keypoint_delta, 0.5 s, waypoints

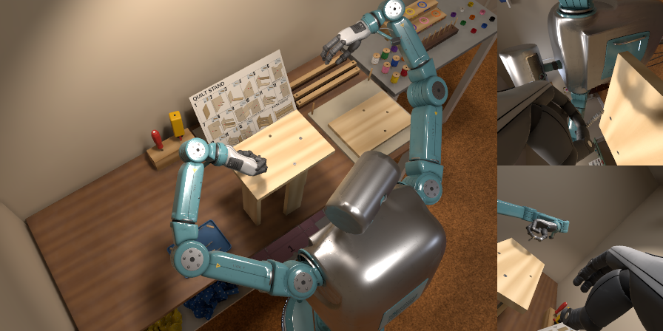R 243 1052 1001, -48 85 -21, -76 -52 -38, 38, tips 15 20 124, 21 73 126, 4 73 126. L 13 1134 696, 54 55 64, -77 1 64, 0, tips 19 -38 106, 19 -52 108, 7 -45 63. Base. Camera 2397, -2 86 51, 100 2 0

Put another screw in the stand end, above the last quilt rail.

R494501508505499495509506500t500499500m500500499 L517554614533425516531428514t501489494i502511492m500500501 B500500500
